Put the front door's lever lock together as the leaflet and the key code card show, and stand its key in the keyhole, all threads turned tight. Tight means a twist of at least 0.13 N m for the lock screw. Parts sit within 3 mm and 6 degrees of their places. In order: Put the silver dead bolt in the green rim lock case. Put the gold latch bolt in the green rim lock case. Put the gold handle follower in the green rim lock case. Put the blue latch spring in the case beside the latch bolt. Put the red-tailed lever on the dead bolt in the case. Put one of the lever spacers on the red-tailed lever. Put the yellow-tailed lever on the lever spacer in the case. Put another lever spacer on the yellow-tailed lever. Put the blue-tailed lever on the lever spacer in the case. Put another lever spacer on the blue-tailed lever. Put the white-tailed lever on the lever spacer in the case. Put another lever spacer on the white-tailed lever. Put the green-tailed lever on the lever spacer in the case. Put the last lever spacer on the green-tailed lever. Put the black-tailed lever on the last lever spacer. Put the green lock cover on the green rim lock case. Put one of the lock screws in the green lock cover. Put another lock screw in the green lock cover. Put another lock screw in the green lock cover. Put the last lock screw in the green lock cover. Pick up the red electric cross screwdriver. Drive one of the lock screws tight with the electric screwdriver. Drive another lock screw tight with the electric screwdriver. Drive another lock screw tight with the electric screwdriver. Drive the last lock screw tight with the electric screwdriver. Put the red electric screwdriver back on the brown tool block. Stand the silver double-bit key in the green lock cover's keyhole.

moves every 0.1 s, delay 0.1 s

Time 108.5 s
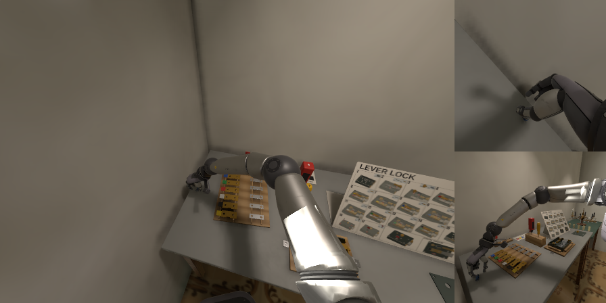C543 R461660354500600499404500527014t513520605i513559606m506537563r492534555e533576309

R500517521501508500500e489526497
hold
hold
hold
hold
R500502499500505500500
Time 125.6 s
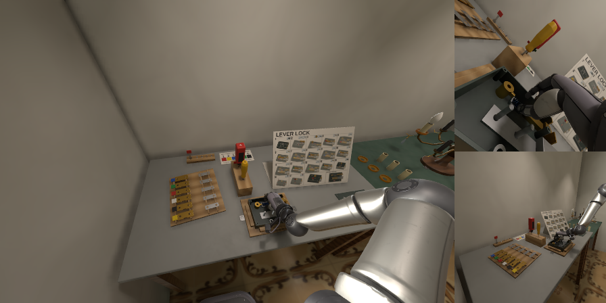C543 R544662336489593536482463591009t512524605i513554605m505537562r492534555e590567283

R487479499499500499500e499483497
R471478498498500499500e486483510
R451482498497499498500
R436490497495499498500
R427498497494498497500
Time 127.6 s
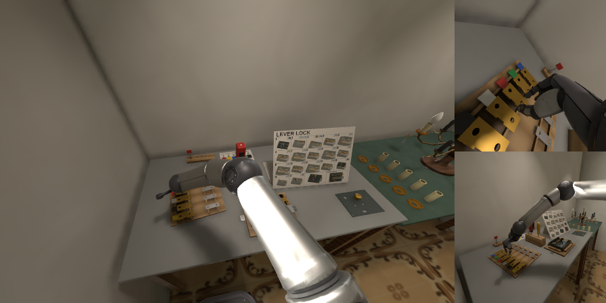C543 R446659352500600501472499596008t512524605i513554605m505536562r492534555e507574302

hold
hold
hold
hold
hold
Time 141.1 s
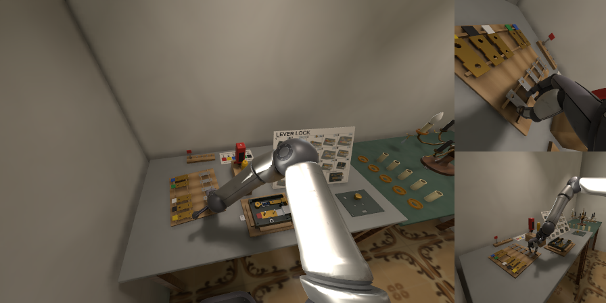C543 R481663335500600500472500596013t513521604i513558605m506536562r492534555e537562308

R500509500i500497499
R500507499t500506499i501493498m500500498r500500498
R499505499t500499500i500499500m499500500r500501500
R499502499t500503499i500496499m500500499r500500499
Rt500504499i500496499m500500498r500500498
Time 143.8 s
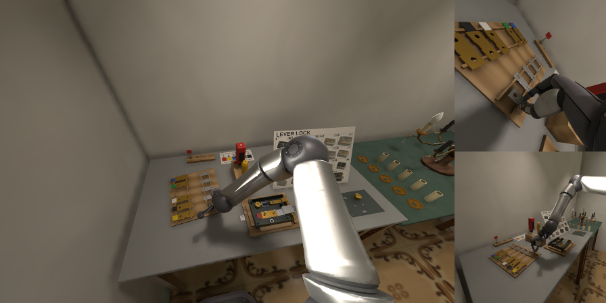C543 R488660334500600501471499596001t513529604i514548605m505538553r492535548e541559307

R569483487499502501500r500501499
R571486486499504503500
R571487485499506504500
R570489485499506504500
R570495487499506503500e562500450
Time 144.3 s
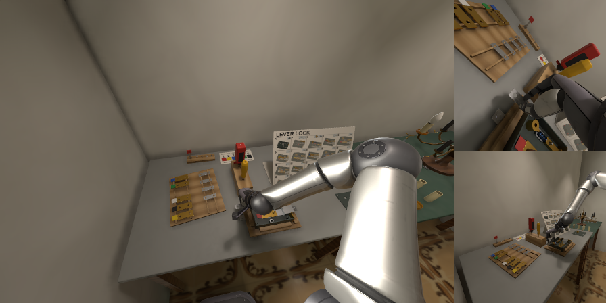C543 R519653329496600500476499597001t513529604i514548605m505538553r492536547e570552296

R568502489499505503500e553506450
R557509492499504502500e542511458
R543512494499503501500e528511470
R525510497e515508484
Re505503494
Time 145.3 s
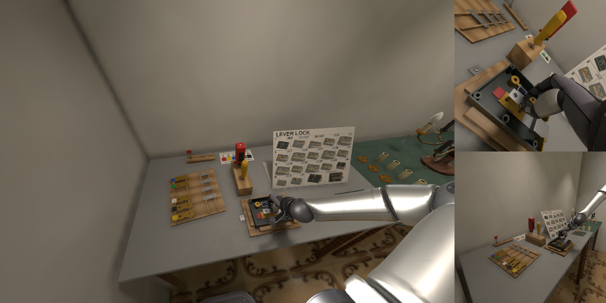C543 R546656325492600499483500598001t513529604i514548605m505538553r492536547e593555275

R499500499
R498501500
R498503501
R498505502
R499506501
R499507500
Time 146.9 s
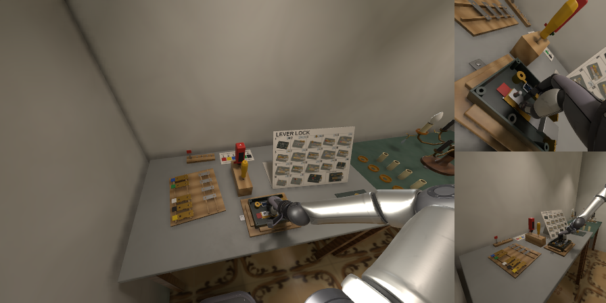C543 R545663325492600499483500598001t513529604i514548605m505538553r492536547e594562277

R500505500
hold
R499501499
hold
hold
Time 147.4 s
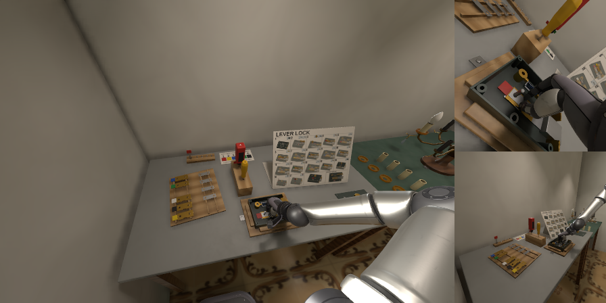C543 R545665326492600499483500598001t513529604i514548605m505538553r492536547e594564277

R499499500
hold
hold
R499499500
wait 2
Rt501507498i501494498r500500501
Rt500501500i500501500m500499504r500499504
Rt500494501i499508501m500498505
Rt500492501i499510501m500499505r500498506
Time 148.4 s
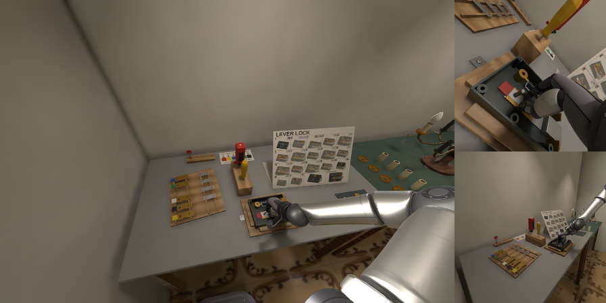C543 R545665326492600499483500598001t513529604i514548605m505537554r492536548e594564277

Rt500491501i499509501m500500503r500499506
Rt500495500m500500502
Ri500502500m500500502
Rm500500502
Rm500500502
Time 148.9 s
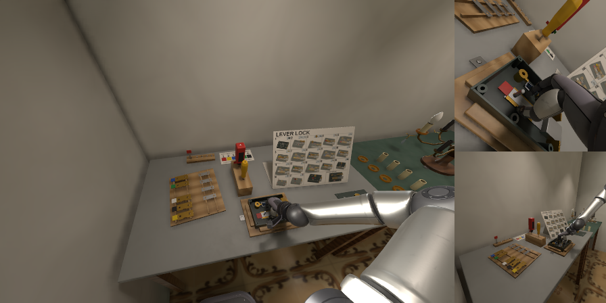C543 R545665326492600499483500598014t513521604i513558606m506536560r492534556e594564277

Rm500500502
R499497500
R499494500
R499489500
R498485499
R499482499
R499479499
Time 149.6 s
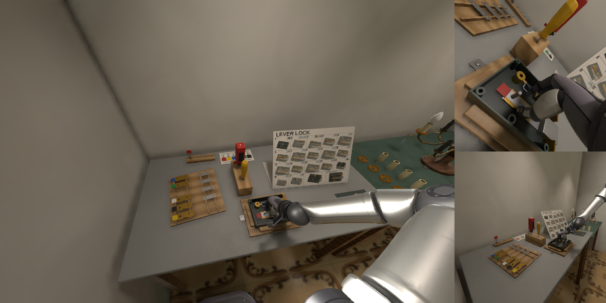C543 R545662326492600499483500598014t513521604i513558606m506536562r492534556e594561277

R490478500e494481499
R473478499500499499500e486483510
R453482499
R437490499500498498500
R427497499500498498500
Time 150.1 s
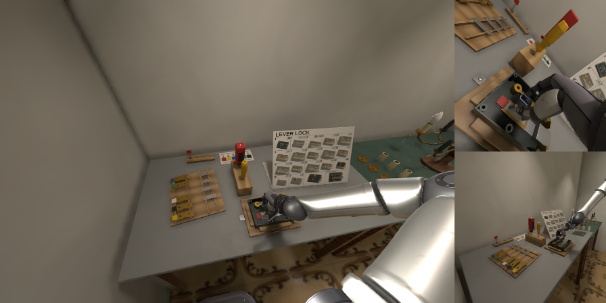C543 R538653326493600499482500598014t513521604i513558606m506536562r492534556e589554279

R422502498501497498500
R421504497501497499500e436508546
R421505496501497499500e432510539
R421505496500497499500e429510531
R421505496500497499500e427509523
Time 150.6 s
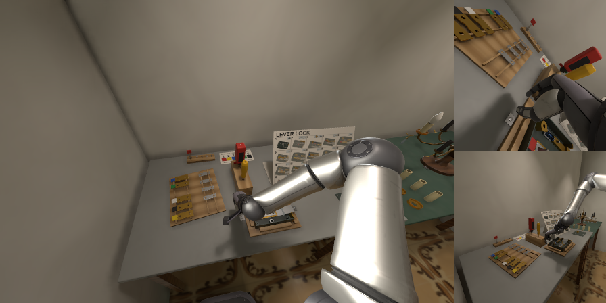C543 R506654325496600499478500598014t513521604i513558606m506536562r492534556e564554300

R421504496500497498500e428511516
R421504496501497498500
R422505497501497498500
R422507497501497499500
R429511497
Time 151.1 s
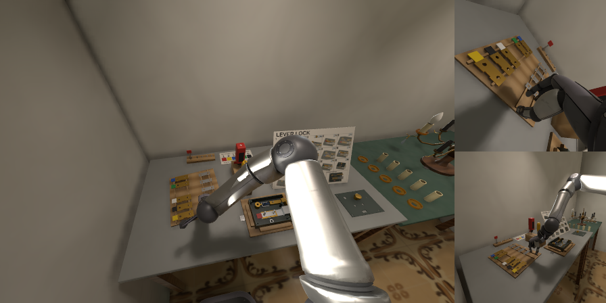C543 R472656324499600500474500597014t513521604i513558606m506536562r492534556e532559307

R441517497500498500500
R459517497
R479511498
hold
R499500500
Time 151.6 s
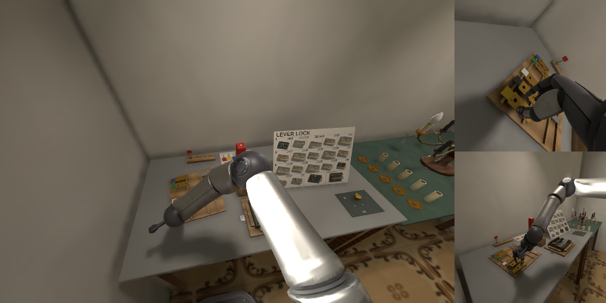C543 R449662323500600500472501596014t513521604i513558606m506536562r492534556e512568304

hold
hold
R501504500
R502508500501499500500e503508502
R502510500
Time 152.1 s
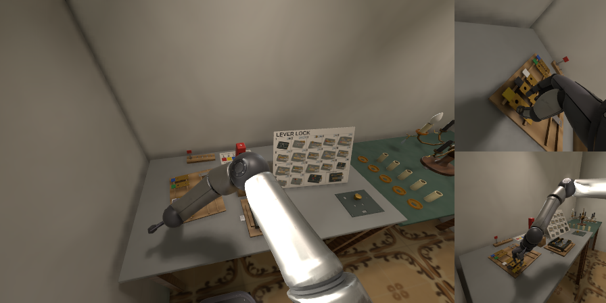C543 R448663324500600500472500596014t513521604i513558606m506536562r492534556e512569304

R501509500
R500507500
R500505499
hold
hold
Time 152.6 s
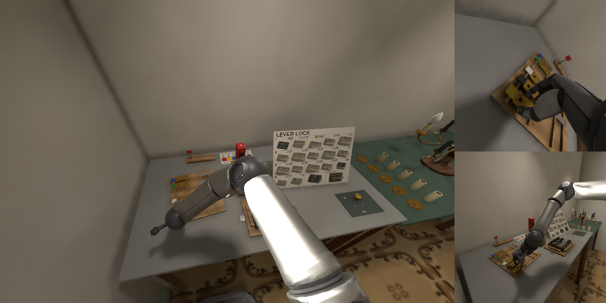C543 R449667324500600500471500596014t513521604i513558606m506536562r492534556e512572305

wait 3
R500500499
hold
hold
R500500499i500494500
Rt500503500i500496499
R500500499t500507499i501492498m500501499r500500498
Rt500508498m500500498
Rt500508498i501493498m500500497r500500497
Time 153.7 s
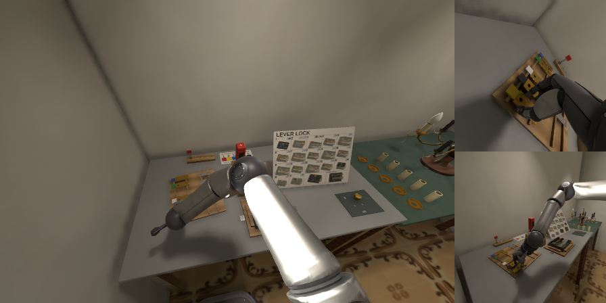C543 R449667324500600501471499596012t513521605i513556605m506536562r492534555e512573305

Rt501506499i501494499m500500497
Rt501506499i501493498m500500497r500500498
Rt501507498i501492498m500500497r500500498
R500500499r500500498
R500498499m500500497r500500498
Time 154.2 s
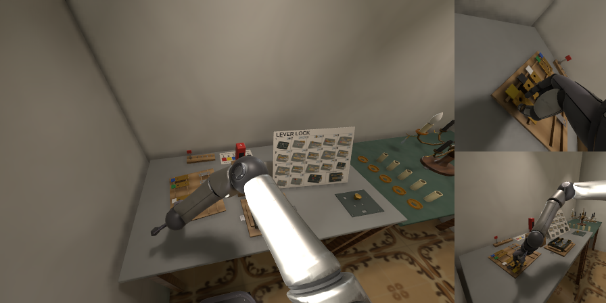C543 R449667324500600501471499596007t513525604i513554605m506536557r492534552e512572305

R500495499
R500490499m500500498r500500498
R508484500
R524478500m500501498r500501498
R543477500500501500500
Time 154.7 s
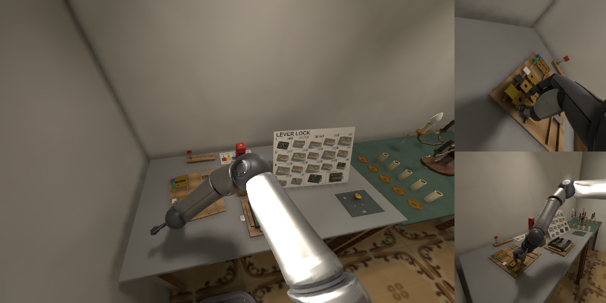C543 R451663323500600501471499596008t513525604i513553605m506536554r492534549e513570305

R560480500499502500500
R570486500499503501500e559477505
R574490500499503501500r500501499e564481501
R575492500500503501500e567486497
R575493500500503501500e568487491
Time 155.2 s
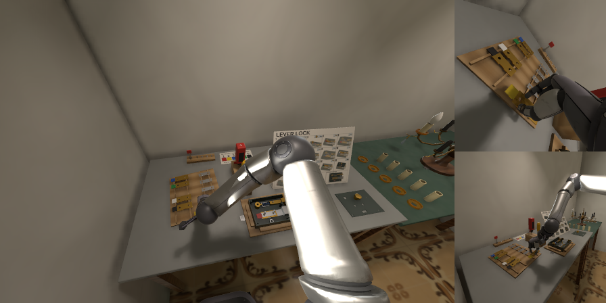C543 R478656324499600500474500597008t513525604i513553605m506537553r492536547e534559307

R575493500500503501500e570489484
R575493500499504501500e570490477
R575493500499504501500e571491469
R575493499e569492461
R575495499499503500500e565494454
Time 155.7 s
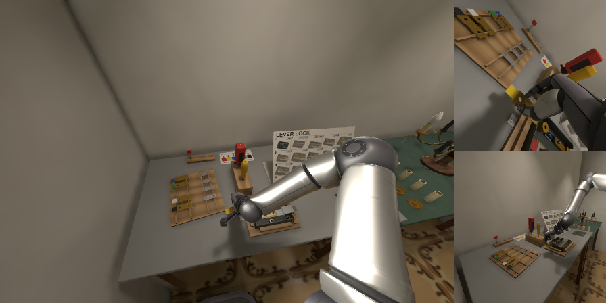C543 R511654324496600500479500598008t513525604i513553605m506537553r492536547e565554299

R574497499500503500500e558496450
R565502499500503501500e547501454
R551509499e534507466
R534512499e520509480
Re509506491
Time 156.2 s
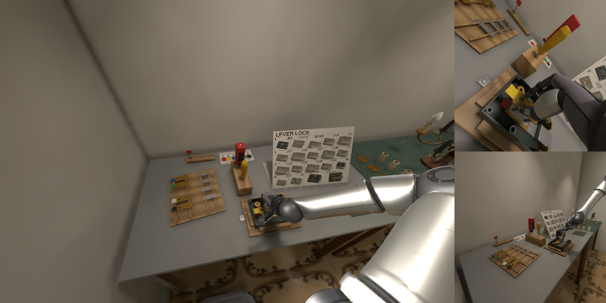C543 R537654325495600500482499598008t513525604i513553605m506537553r492536547e589554280

R506504500
hold
hold
hold
R499500500500500499500
R498501501499500498500
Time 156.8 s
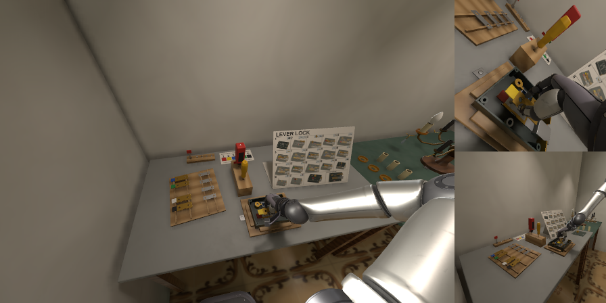C543 R542656324495600499482500598008t513525604i513553605m506537553r492536547e591555278

R498503501
R498505501
R499506500
R500506500
R500506499
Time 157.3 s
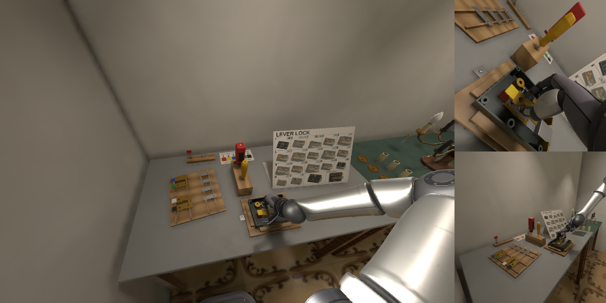C543 R542658325497600498482501598008t513525604i513553605m506537553r492536547e590556280

R499506500
R499507499
R500507500
R500507499
R499506500
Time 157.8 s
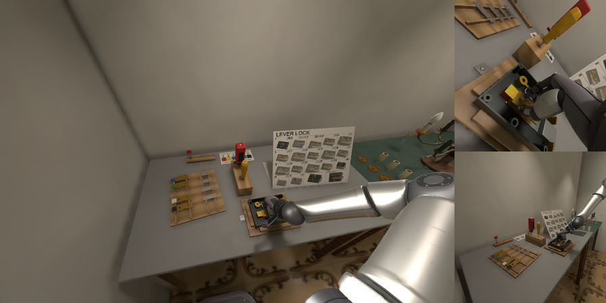C543 R542661325497600498482501598008t513525604i513553605m506537553r492536547e590559281

R499506499
R499506499
R499506499
R499504500
R500502500
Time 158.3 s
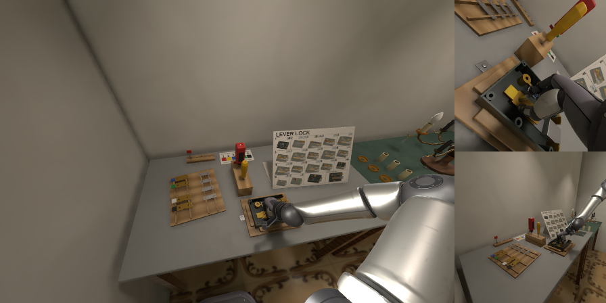C543 R542664325497600498482501598008t513525604i513553605m506537553r492536547e590561282

hold
hold
Rt500506499i501493498m500500501
Rt500502499i500498499m500500504r500499503
Rt499498500i499503500m500499508r500497506
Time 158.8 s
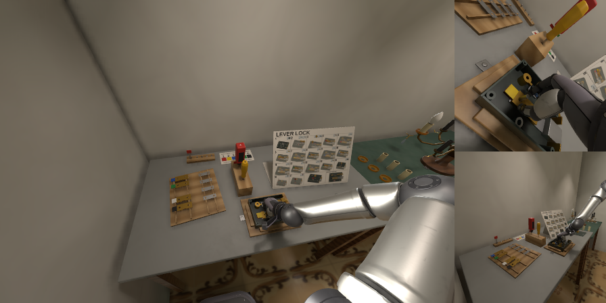C543 R542664325497600498482501598008t513525604i513553605m506537553r492536547e591562282

Rt499496501i499505501m499500507r500499505
Rt499495501i499506501m499500506r500499505
Rm500500503r500500504
R498497499i500501500
R498491499m500500501e503494495
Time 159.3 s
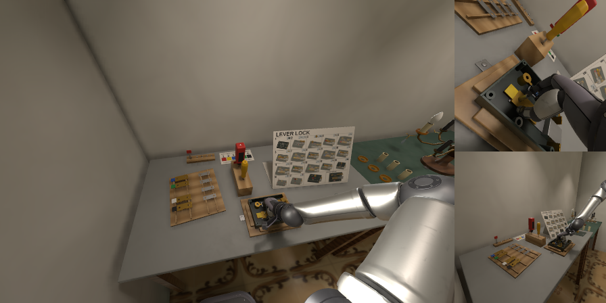C543 R542664325497600498482501598015t512520605i512559606m505537562r492534555e590562282

R499484500
R499477500
R492474502
R477474507500499499500
R460480513500498499500
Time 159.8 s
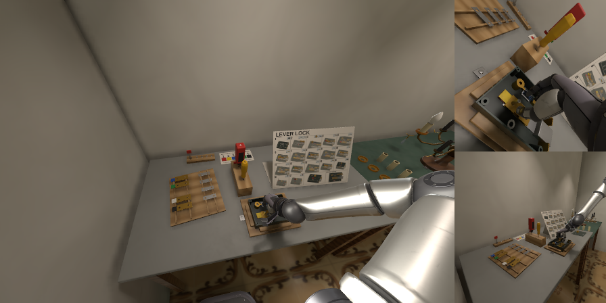C543 R541657325497600499482501598015t512520605i513559606m505537562r492534556e590556280

R444490519501497499500
R433499523501497499500e447501545
R427505524501496499500e441506544
R426507524501496499500
R426507523501496500500
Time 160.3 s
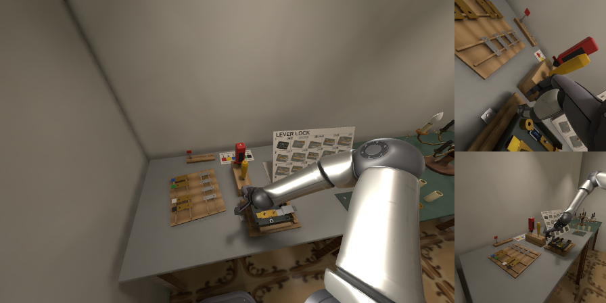C543 R516654334499600499478500598015t512520605i513559606m505537562r492534556e571552295

R426507522501496500500
R426508522500496500500
R432512521500497499500e438518513
R444518517501497500500e450523509
R461519511501498500500e465524506
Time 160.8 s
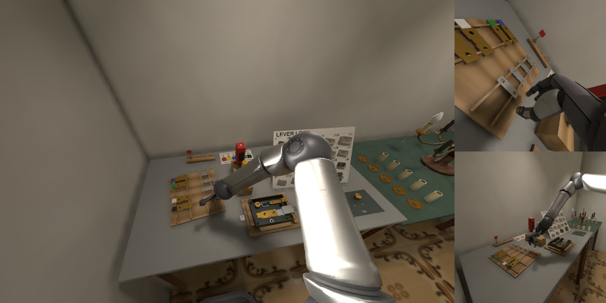C543 R485658345501600499473501596015t512520605i513559606m505537562r492534556e541556306

R479513506e482515503
hold
hold
hold
hold
hold
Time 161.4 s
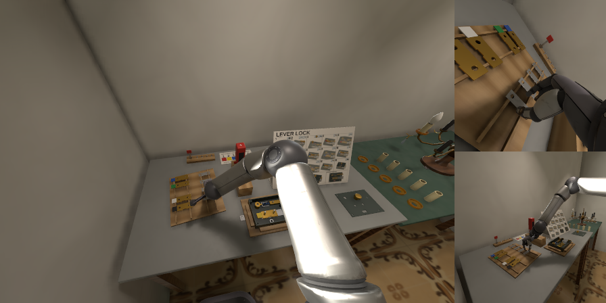C543 R478663347500600500471500596015t512520605i513559606m505537562r492534556e532563308

R500504499t500501500i500498500
R501508500t501506499i501494499m500500499r500500499
R501510500t500504500i500496500m500500501r499500500
R500509500i500497499m501500500r500500499
R500506499t500506499i500494499m500500499r500500499
R500505499t500501500i500499500m500501500r501500500
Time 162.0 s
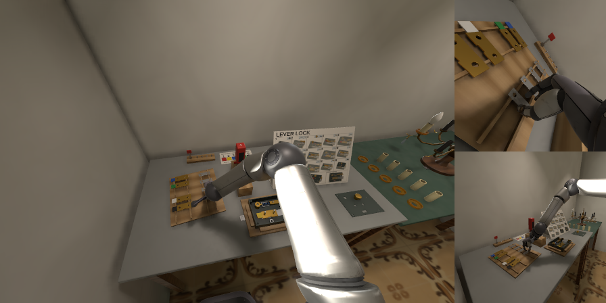C543 R478666347500600500471500596009t513524604i513555605m505536562r491534555e531565308

Rt501504499i501495499m500500499r500500499
Rt500499500i500501500m500500501r500500501
Ri499502501
Rt500501500i499500500
Rt500505499i500495499m500500498r500500498
Ri501494498m500500497
Rt500505499
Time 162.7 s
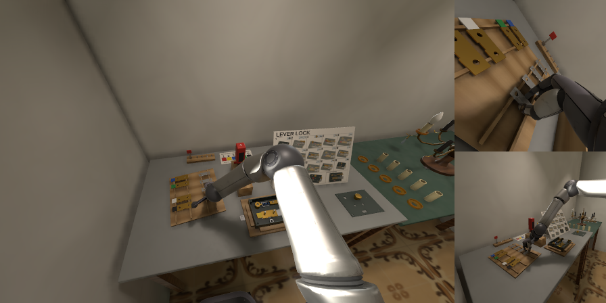C543 R478667347500600500471500596006t513526604i513553605m506537562r492534555e531566308

Rt501505499i501495499m500500497r500500498
Rt501505499i501495499m500500497r500500498
Ri501494498r500500498
Rt501505498m500500497r500500498
R499500499r500500498
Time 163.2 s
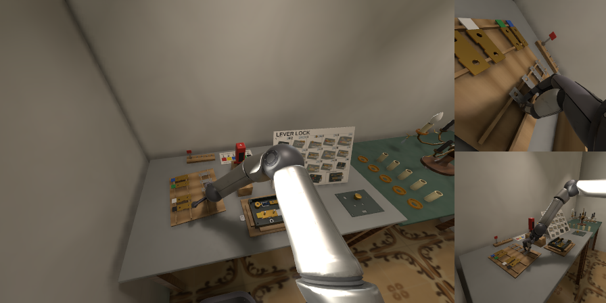C543 R478667347500600500471500596000t513530603i514549604m506537557r492534551e531566308

R499498499m500500497r500500498
R499496499r500500498
R499492499
R502487499m500501498r500501498
R514483496
R529480492500501501500
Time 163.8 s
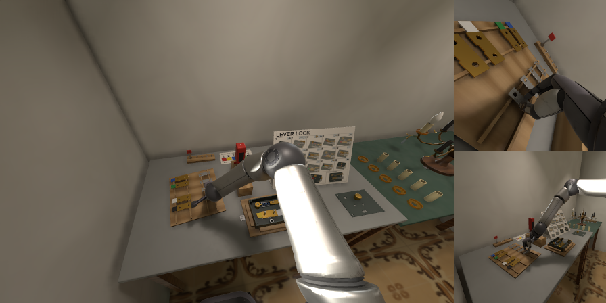C543 R478665347500600500471500596001t513529603i514549604m506537554r492534548e532564308

R546484488499502501500
R557488484499503502500r500501499e557487492
R563488481499503502500e563490487
R563485479500503502500
R562483477500503502500
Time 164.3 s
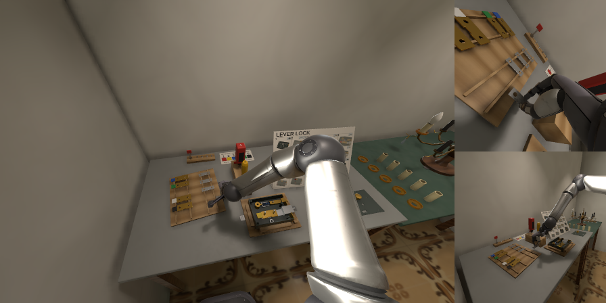C543 R495659343499600500474500597001t513529603i514549604m506538552r492535547e551557305

R561483476499504502500
R562487475499504503500
R563492476499504502500e561498455
R563497476499503502500
R560502477499503502500
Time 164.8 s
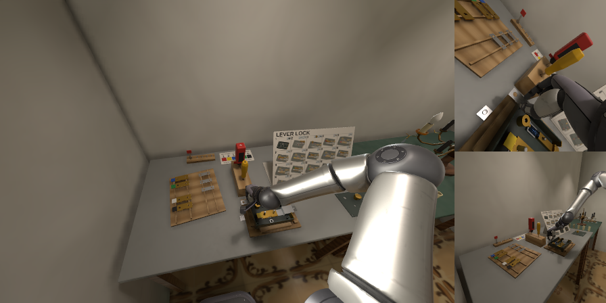C543 R525653333494600499480499598001t513529603i514549604m506538552r492536547e579553290

R548508481
R535512486
R519510492499501500500
hold
R502502499
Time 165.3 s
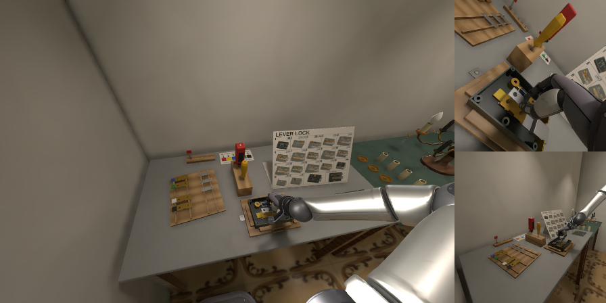C543 R544655326492600499482500598001t513529603i514549604m506538552r492536547e594556274

hold
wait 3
R499499500
hold
R498498500
hold
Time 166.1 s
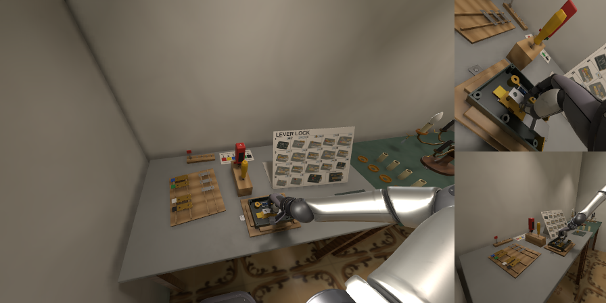C543 R546656325492600498483500599001t513529603i514549604m506538552r492536547e594556274

hold
R499500500
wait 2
R499500501
R500502501500499499500
R500505501
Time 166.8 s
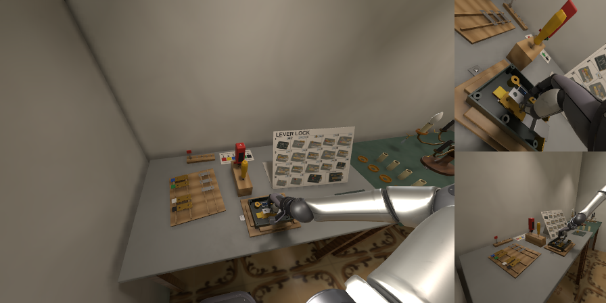C543 R545656325492600498483500599001t513529603i514549604m506538552r492536547e594556274

R500506501
R499507500
R499506500
R499506499
R499506500
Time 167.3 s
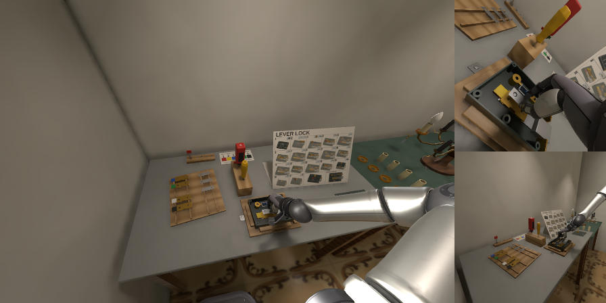C543 R546659326493600498482500598001t513529603i514549604m506538552r492536547e594559275

R499507500
R499507500
R499507499r500501500
R499506500
R500506499
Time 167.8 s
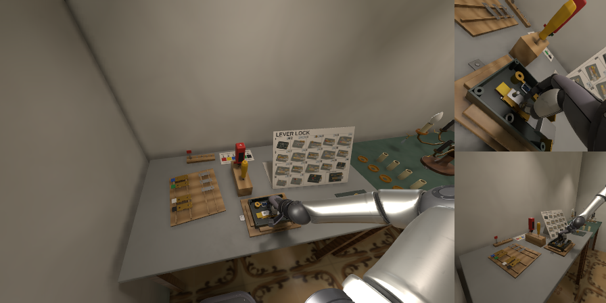C543 R546662326493600498482500598001t513529603i514549604m506538552r492536547e594562276

R500506500
hold
R499502500
hold
hold
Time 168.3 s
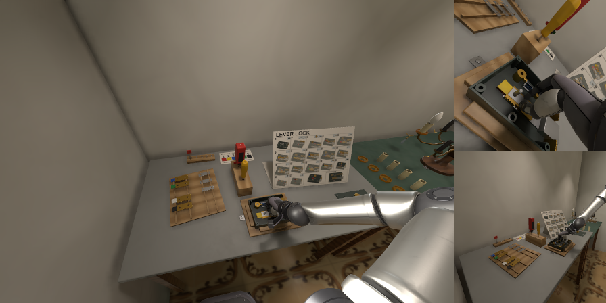C543 R546664326493600498482500598001t513529603i514549604m506538552r492537547e595564277

hold
Rt500505499i500496499m500500501
Rt500501500i499500500m500500503r500499503
Rt499494501i499506501m500498505r500497506
Rt499491501i499509501m499499508r500496507
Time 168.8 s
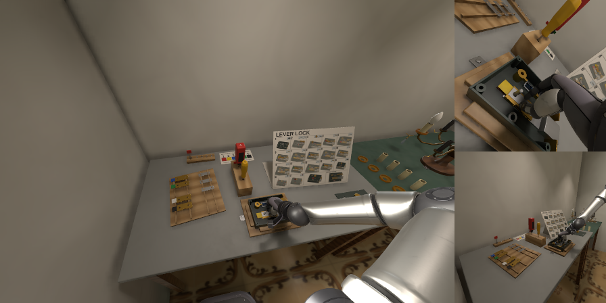C543 R546664326493600498482500598001t513529603i513549604m506538554r492536548e595564277

Rr500498506
Rr500500504
Rm500500502
hold
R499498499m500500501e501500498
R499492500e501496496
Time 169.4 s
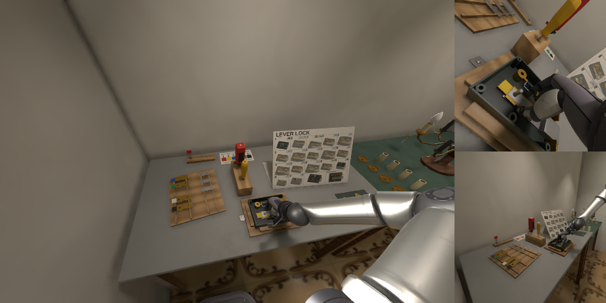C543 R546664326493600498482500598014t512521604i513558605m505536562r492534555e595564277

R499485500e500488495
R499478500e497480495
R495473501500501500500e493474498
R486469506499504499500e485470506
R474468513500508498500
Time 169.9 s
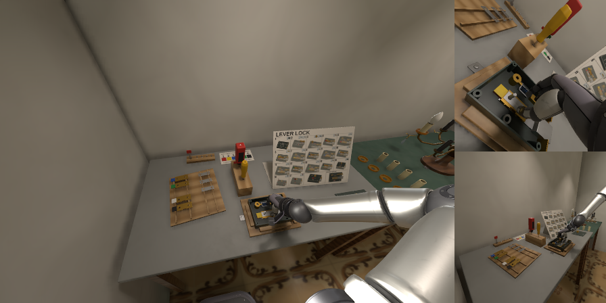C543 R546659326493600498482500598014t512521604i513558605m505536562r492534556e594558275

R458473522500513496500
R446480527500516496500
R439484529500518496500
R439487528500517496500
R446489524501513497500
